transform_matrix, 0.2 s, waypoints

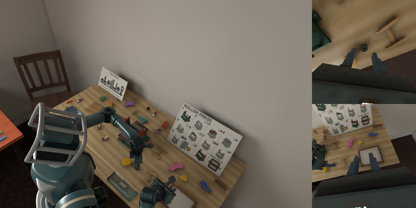R 452 -274 271, 65 25 -72, 36 -93 -1, 30. L 410 29 65, 0 -1 -100, -28 -96 1, 48. Base. Camera 125 -671 1298, 35 63 -69, 90 -44 5
right matrix: 0.671 0.357 0.650 0.452 0.251 -0.934 0.253 -0.274 0.698 -0.006 -0.716 0.271; gripper: 0.030
left matrix: 0.960 -0.279 -0.002 0.410 -0.279 -0.960 -0.006 0.029 0.000 0.007 -1.000 0.065; gripper: 0.048
base: 0.000 0.000 0.000

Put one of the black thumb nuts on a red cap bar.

left matrix: 0.961 -0.278 0.000 0.410 -0.278 -0.961 -0.008 0.029 0.002 0.008 -1.000 0.059
